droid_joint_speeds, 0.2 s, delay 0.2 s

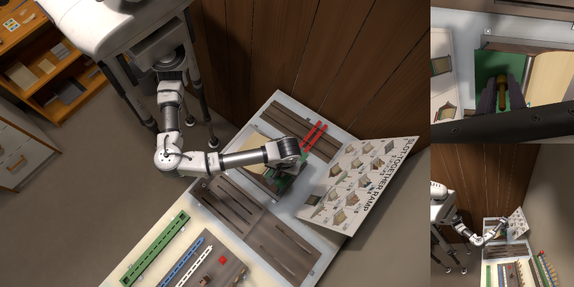R joints 44 94 -87 100 -85 92 -59, 750 54 125, 0 0 -100, -90 -43 0, 18. Torso joints 646. Base. Camera 871 -258 1106, -35 20 -91, 67 74 -9

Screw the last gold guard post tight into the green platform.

[0.02, 0.07, -0.05, 0.02, 0.06, -0.09, 2.08, 0.89, 0.000, 0.000, 0.000, 0.00]
